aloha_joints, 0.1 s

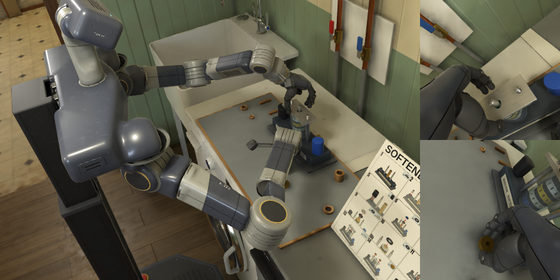R joints 43 70 -95 90 79 -49 -15, 506 -78 880, 0 0 -100, 51 86 0, 25, tips 15 26 124, 24 66 126, 7 66 126, -10 40 66, -22 39 59. L joints 6 73 -60 72 33 -90 50, 614 6 1024, -1 2 -100, -100 0 1, 55, tips 15 -11 124, 24 -80 125, 7 -80 126, -10 -42 56, -22 -41 51. Torso joints 589. Base. Camera 44 -940 1839, 20 74 -64, 92 -37 -15
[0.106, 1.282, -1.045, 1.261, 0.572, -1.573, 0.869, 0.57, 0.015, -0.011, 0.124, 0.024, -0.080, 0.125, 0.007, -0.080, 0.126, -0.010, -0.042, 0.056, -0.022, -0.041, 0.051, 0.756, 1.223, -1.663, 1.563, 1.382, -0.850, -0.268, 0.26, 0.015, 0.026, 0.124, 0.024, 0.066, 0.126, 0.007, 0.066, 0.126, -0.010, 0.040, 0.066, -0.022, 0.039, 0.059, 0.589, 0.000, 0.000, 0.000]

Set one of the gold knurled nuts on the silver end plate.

[0.187, 1.292, -1.009, 1.361, 0.616, -1.630, 0.809, 0.64, 0.015, -0.009, 0.124, 0.024, -0.084, 0.125, 0.007, -0.084, 0.126, -0.010, -0.041, 0.060, -0.021, -0.040, 0.054, 0.755, 1.223, -1.664, 1.562, 1.381, -0.849, -0.266, 0.10, 0.015, 0.028, 0.124, 0.024, 0.063, 0.125, 0.007, 0.065, 0.125, -0.010, 0.040, 0.066, -0.021, 0.039, 0.059, 0.589, 0.000, 0.000, 0.000]
